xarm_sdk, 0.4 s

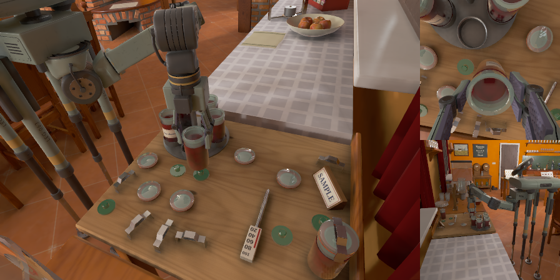R 653 -79 132, 1 0 -100, 97 24 1, 57. Base. Camera 888 -457 504, -34 67 -66, 91 40 -7
arm.set_servo_cartesian([653.4, -78.8, 132.3, 179.3, 0.5, 103.9])
arm.set_gripper_position(405)
base.move(0.0, 0.0, 0.0)

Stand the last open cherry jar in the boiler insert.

arm.set_servo_cartesian([603.4, -17.2, 133.7, 179.9, 0.2, 99.0])
arm.set_gripper_position(364)
base.move(-0.2, 0.1, 0.0)
